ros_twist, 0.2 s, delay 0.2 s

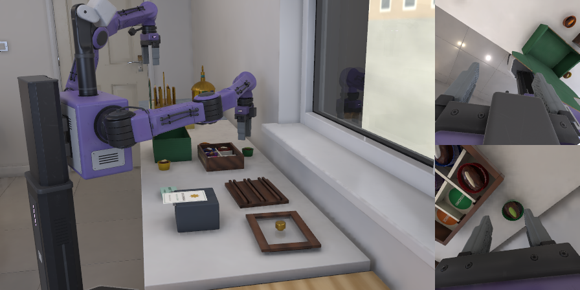R 635 -99 87, -1 0 -100, 84 55 -1, 55. L 441 333 370, 0 0 -100, 0 -100 0, 94. Base. Camera -405 -1520 509, 52 81 -25, 84 -54 -2

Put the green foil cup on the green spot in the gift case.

right_twist: {linear: {x: 0.002, y: 0.001, z: -0.022}, angular: {x: 0.01, y: 0.00, z: 0.14}}
right_gripper: {position: 0.055}
left_twist: {linear: {x: 0.000, y: 0.000, z: 0.000}, angular: {x: 0.00, y: 0.00, z: 0.00}}
left_gripper: {position: 0.094}
cmd_vel: {linear: {x: 0.000, y: 0.000}, angular: {z: 0.00}}
